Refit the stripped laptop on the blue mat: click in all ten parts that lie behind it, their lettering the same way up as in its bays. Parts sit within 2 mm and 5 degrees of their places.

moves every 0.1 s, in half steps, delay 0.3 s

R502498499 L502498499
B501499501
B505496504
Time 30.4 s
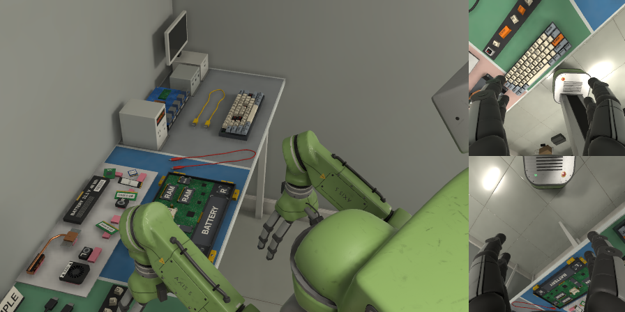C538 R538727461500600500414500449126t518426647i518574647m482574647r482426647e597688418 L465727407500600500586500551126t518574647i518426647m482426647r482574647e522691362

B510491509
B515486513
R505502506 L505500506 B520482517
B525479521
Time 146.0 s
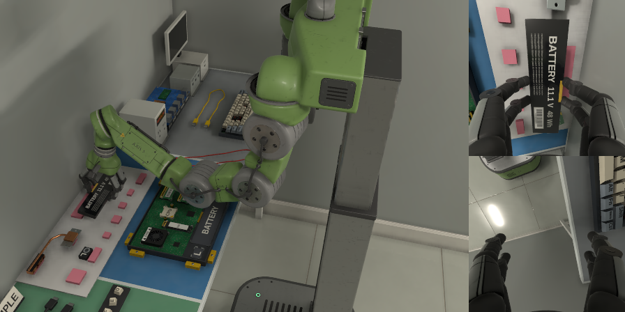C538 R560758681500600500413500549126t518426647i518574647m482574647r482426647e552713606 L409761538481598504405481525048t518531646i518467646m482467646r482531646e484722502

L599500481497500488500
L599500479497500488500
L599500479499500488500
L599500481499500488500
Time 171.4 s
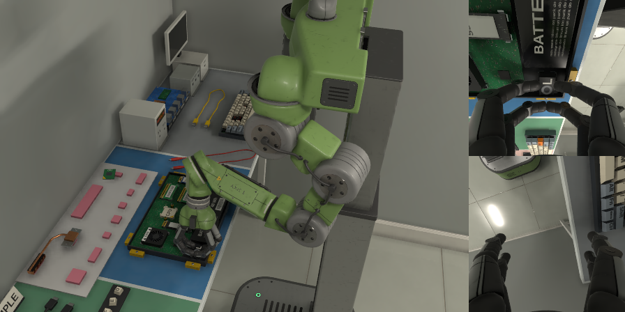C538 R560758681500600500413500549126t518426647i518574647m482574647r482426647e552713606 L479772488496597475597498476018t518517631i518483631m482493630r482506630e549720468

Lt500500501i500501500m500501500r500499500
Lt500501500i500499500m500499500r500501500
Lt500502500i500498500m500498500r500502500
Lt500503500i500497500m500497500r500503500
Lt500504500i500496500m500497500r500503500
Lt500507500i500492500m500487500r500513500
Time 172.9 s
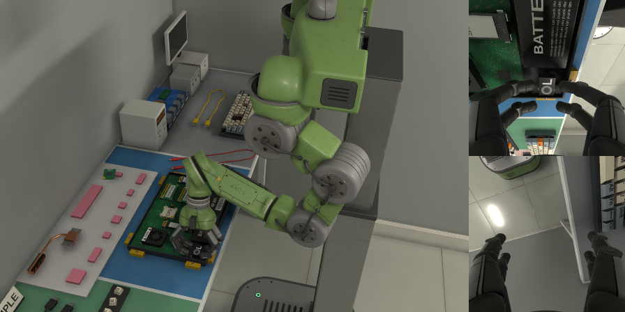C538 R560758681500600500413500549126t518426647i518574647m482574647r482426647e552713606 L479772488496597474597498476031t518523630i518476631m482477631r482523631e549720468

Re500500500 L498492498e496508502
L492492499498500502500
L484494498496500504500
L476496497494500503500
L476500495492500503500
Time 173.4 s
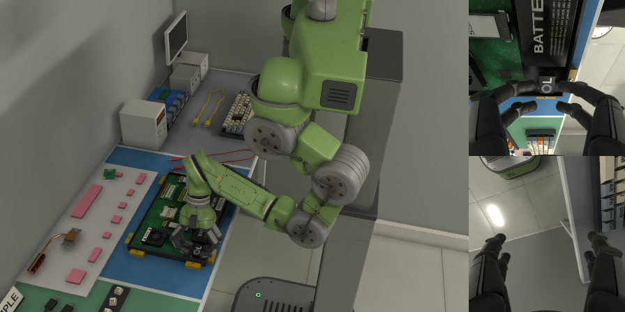C538 R560758681500600500413500549126t518426647i518574647m482574647r482426647e552713606 L479771488496597474597498476030t518523630i518477631m482477631r482523631e549721468

L480502496494502503500
L488510497
L494520497500500502500
L500530498
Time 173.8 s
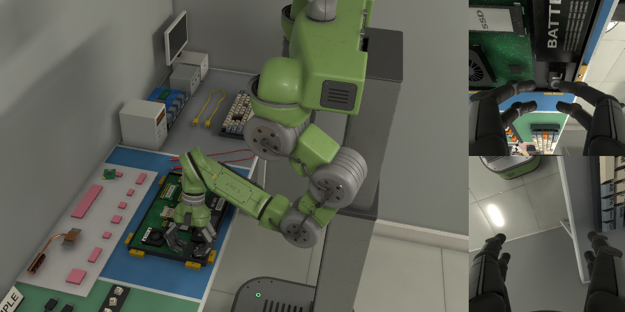C538 R560758681500600500413500549126t518426647i518574647m482574647r482426647e552713606 L474770487493595470597499476030t518523630i518477631m482477631r482523631e545722470

L502542498
L500546498
L500542500t500503508
L498526502t500504512
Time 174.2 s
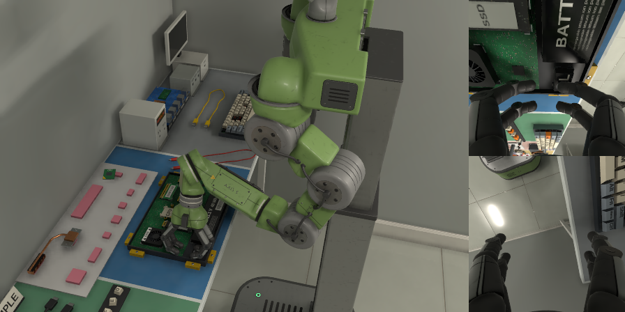C538 R560758681500600500413500549126t518426647i518574647m482574647r482426647e552713606 L472772487492595469597500475028t518521626i518477631m482477631r482523631e544724470

L498502502t501506514
L498488502t501507515
L500486498t501508511
L502490496t500508508
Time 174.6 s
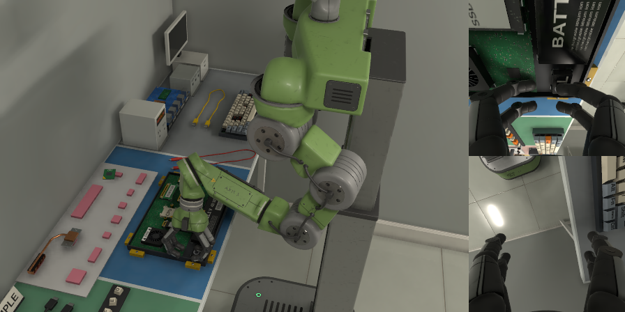C538 R561758680500600500413500549126t518426647i518574647m482574647r482426647e552713606 L473774487493595471597499474027t518519621i518477631m482477631r482523631e544725471

L504496496t500506505
Lt500504503
Lt500503501
Lt500502499
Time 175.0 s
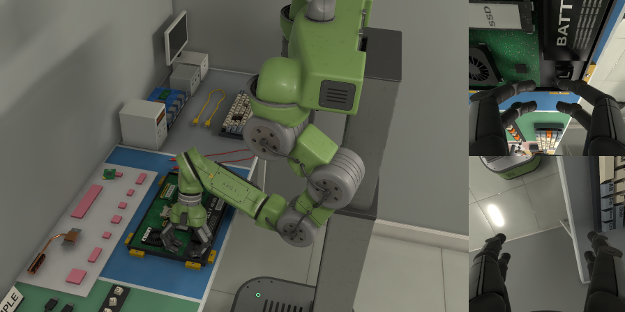C538 R560758681500600500413500549126t518426647i518574647m482574647r482426647e552713606 L472770487492595469597500475031t519524635i518477631m482477631r482523631e544723470

L493496505500502500500t499507498i500496500m500495500r500505500
L480484520500508502500t499509498i500494500m500494500r500506500
L460480536502514502500t500503497i500495500
L444488552502518502500t500498497m500497500
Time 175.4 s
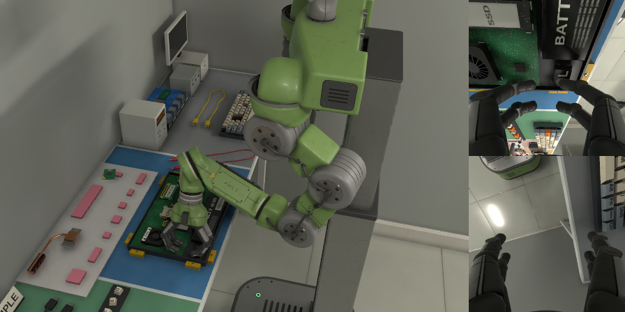C538 R560758681500600500413500549126t518426647i518574647m482574647r482426647e552713606 L472770487492595469597500475033t519526636i518477631m482477631r482523631e544723470

L432496567503526506500t500496497
L428498580507538509500
L428498586509548507500
L427498592511552509500
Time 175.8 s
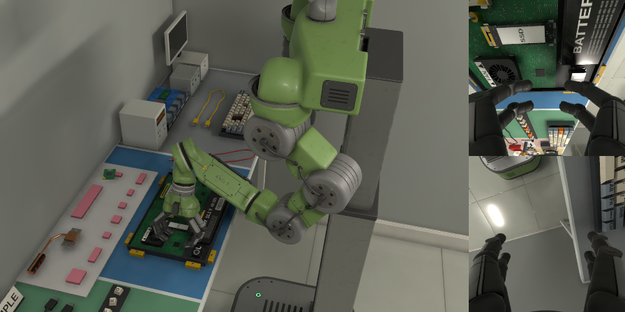C538 R560758681500600500413500549126t518426647i518574647m482574647r482426647e552713606 L464767495488595470594501466044t519531632i518471631m482472631r482528631e536723474

L423498594513552510500
L419496595513550508500
L417496593511548505500
L415498593511546505500
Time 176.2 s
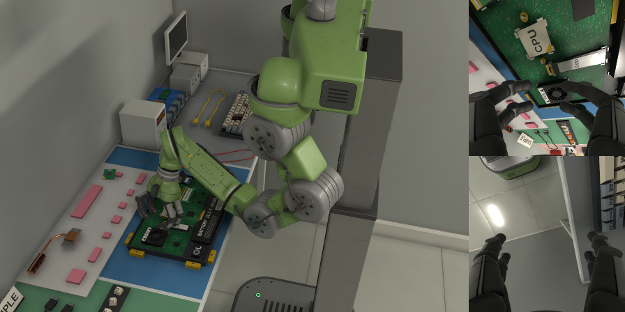C538 R560758681500600500413500549126t518426647i518574647m482574647r482426647e552713606 L448767514475595481578509438042t518529631i518471631m482471631r482529631e523728482

L413498593513546506500
L413498593514546504500
L415496589514546502500
L420496586514544502500
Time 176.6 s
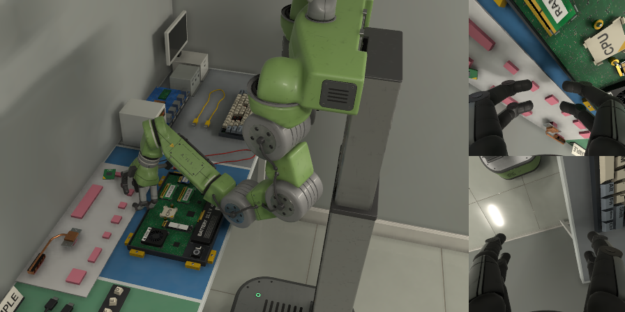C538 R560758681500600500413500549126t518426647i518574647m482574647r482426647e552713606 L429766536468595499551516415042t518529631i518471631m482471631r482529631e508729493

L429498576512538503500
L438500565510534503500
L452508549510526501500
L468520533508518501500
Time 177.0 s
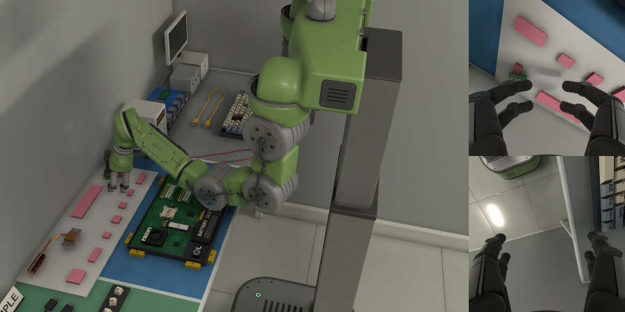C538 R560758681500600500413500549126t518426647i518574647m482574647r482426647e552713606 L410766557471594518520524405042t518529631i518471631m482471631r482529631e491724503

L482520516504510500500
L494510503
hold
hold
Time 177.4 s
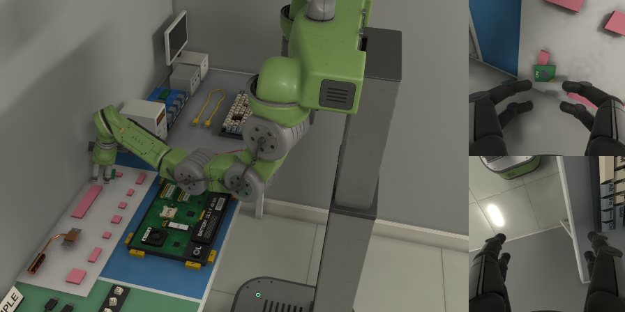C538 R560758681500600500413500549126t518426647i518574647m482574647r482426647e552713606 L399768570475593529501530404042t518529631i518471631m482471631r482529631e480718510

hold
L502510502502500500500
L501522506
L501522506502502500500
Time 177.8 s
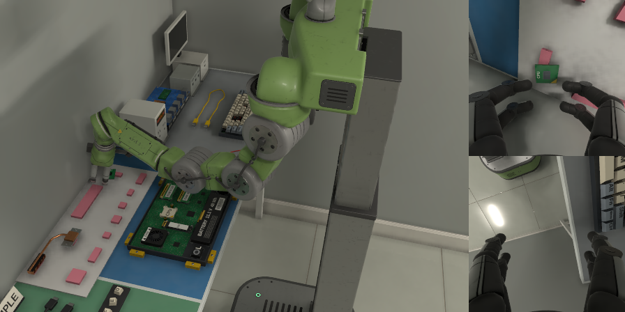C538 R560758681500600500413500549126t518426647i518574647m482574647r482426647e552713606 L398769570476592529499530405042t518529631i518471631m482471631r482529631e479718510

L502516504
L502510500
hold
hold
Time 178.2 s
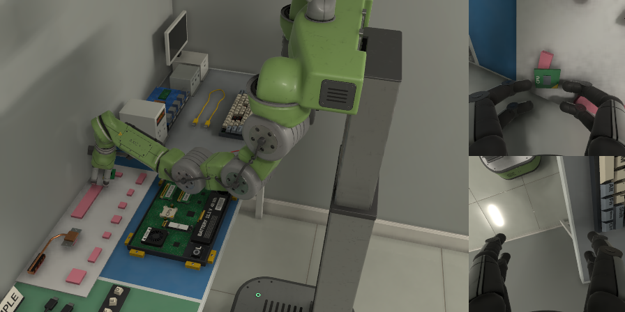C538 R560758681500600500413500549126t518426647i518574647m482574647r482426647e552713606 L398773572476592531499531405042t518529631i518471631m482471631r482529631e479718510

hold
L502508500502498500500t500495501i500505500m500505500r500495500
hold
L502510500t500495500i500505500m500505500r500495500
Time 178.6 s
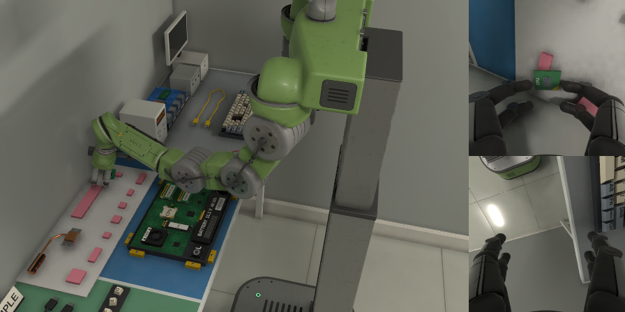C538 R560758681500600500413500549126t518426647i518574647m482574647r482426647e552713606 L398774572476592530498531405042t518529630i518471631m482471631r482529631e478718511

Lt500495500i500505500m500505500r500495500
Li500505500m500505500r500495500
Lt500495500i500505500m500505500r500495500
Lt500495499i500505500m500505500r500495500
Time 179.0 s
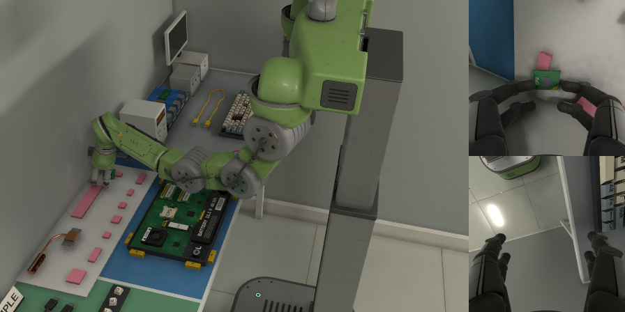C538 R560758680500600500413500549126t518426647i518574647m482574647r482426647e552713606 L398774571475592529499530405035t518527631i518476631m482476631r482524631e478718511

Lt500499500i500501500m500505500r500495500
Lm500505500r500495500
Li500500499m500505500r500495500
Lt500499500m500505500r500495500
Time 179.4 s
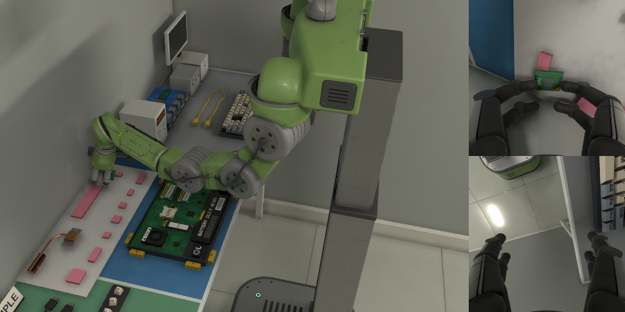C538 R560758681500600500413500549126t518426647i518574647m482574647r482426647e552713606 L398774572476592529499530405031t518526631i518479632m482482631r482518631e478718511

Lm500505500r500495500
Lm500505500r500495500
Lm500505500r500495500
Lm500505500r500495500
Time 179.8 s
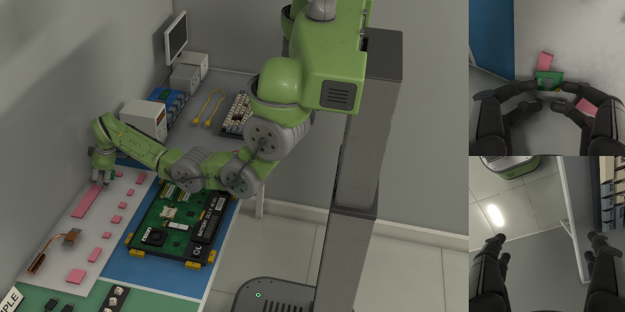C538 R560758681500600500413500549126t518426647i518574647m482574647r482426647e552713606 L398774572476592530499531405031t518526630i518479631m482488631r482512631e478718511

Lt500495500i500502499m500501499r500499499
Lt500493499i500505498m500503497r500497497
Lt500491499i500508497m500506496r500494496
Lt500491498i500511496m500507496r500493496
